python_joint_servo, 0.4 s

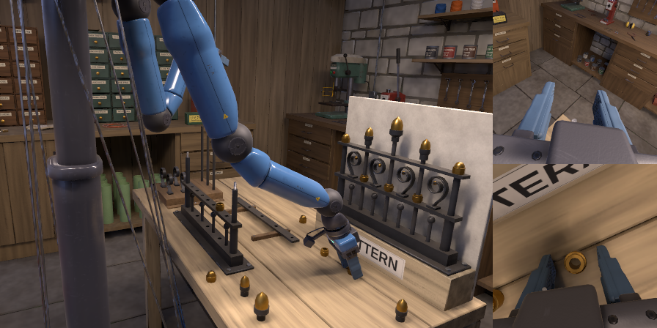R joints 10 15 49 -3 -40 6, 563 -308 19, 39 -10 -91, -25 -97 0, 54. L joints 34 10 141 0 -78 0, 491 496 578, 79 54 -29, 57 -82 0, 50. Torso joints 831. Base. Camera -166 -1034 573, 45 86 -25, 89 -45 3
right.servo_j([0.174, 0.269, 0.852, -0.047, -0.704, 0.107])
right.gripper.move(0.054)
left.servo_j([0.596, 0.167, 2.465, -0.005, -1.353, 0.003])
left.gripper.move(0.050)
torso.move(0.831)
base.move(0.000, 0.000, 0.000)

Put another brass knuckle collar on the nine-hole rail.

right.servo_j([0.174, 0.265, 0.859, -0.047, -0.707, 0.107])
right.gripper.move(0.014)
left.servo_j([0.596, 0.167, 2.466, -0.005, -1.353, 0.003])
